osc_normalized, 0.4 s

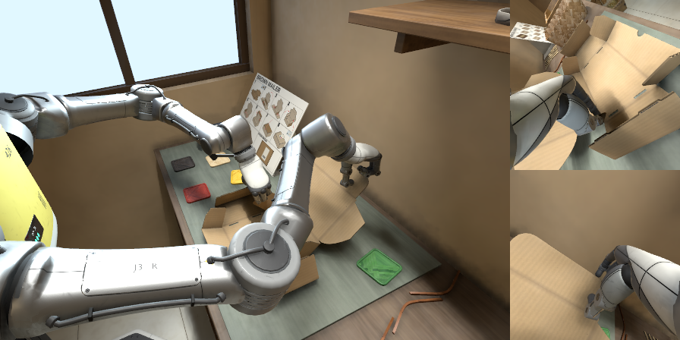R 862 -77 187, 16 0 -99, 99 -1 16, 24, tips 15 23 122, 17 79 124, 7 47 80, -11 43 72. L 634 99 75, 21 20 -96, -4 98 20, 0, tips 17 -41 133, 18 -54 134, 7 -49 68, -11 -47 60. Base. Camera 362 -557 690, 31 76 -58, 91 -42 -6

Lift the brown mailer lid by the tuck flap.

[-0.053, 0.008, -0.039, -0.006, -0.371, -0.009, 0.54, 0.000, 0.000, 0.000, 0.000, 0.000, 0.000, 0.000, 0.000, 0.000, 0.000, 0.000, 0.000, 0.000, 0.000, 0.000, 0.000, 0.000, 0.000, 0.99, 0.000, 0.000, 0.000, 0.000, 0.000, 0.000, 0.000, 0.000, 0.000, 0.000, 0.000, 0.000, 0.000, 0.000, 0.000]
